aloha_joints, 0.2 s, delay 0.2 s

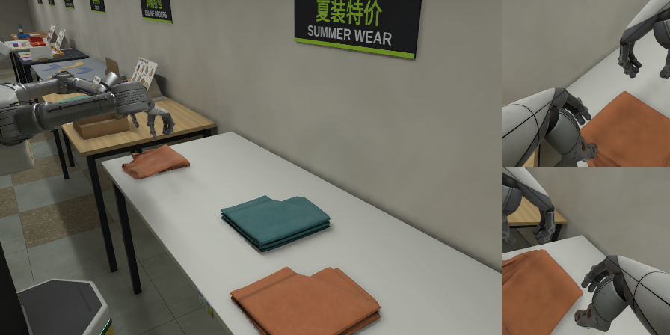R joints 90 58 -91 121 55 -59 84, 640 -87 989, -3 6 -100, 97 23 -1, 42, tips 14 22 134, 25 80 135, 7 80 135, -12 80 131. L joints 73 55 -69 121 53 -73 74, 642 97 990, -3 -6 -100, -97 22 1, 42, tips 14 -22 134, 25 -80 135, 7 -80 135, -11 -81 132. Torso joints 682. Base. Camera -52 -1785 1587, 52 75 -40, 81 -58 -4
[1.270, 0.957, -1.198, 2.111, 0.923, -1.275, 1.291, 0.41, 0.014, -0.022, 0.134, 0.025, -0.080, 0.135, 0.007, -0.080, 0.135, -0.011, -0.081, 0.132, 1.570, 1.007, -1.590, 2.113, 0.953, -1.027, 1.466, 0.41, 0.014, 0.022, 0.134, 0.025, 0.080, 0.135, 0.007, 0.080, 0.135, -0.012, 0.080, 0.131, 0.682, 0.000, 0.000, 0.000]

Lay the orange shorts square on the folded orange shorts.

[1.271, 0.917, -1.228, 1.912, 0.961, -1.218, 1.215, 0.58, 0.013, -0.013, 0.134, 0.025, -0.088, 0.135, 0.007, -0.088, 0.135, -0.012, -0.090, 0.132, 1.562, 0.889, -1.610, 1.898, 1.024, -0.996, 1.388, 0.58, 0.013, 0.014, 0.134, 0.025, 0.088, 0.136, 0.007, 0.089, 0.136, -0.012, 0.089, 0.131, 0.680, 0.000, 0.000, 0.000]
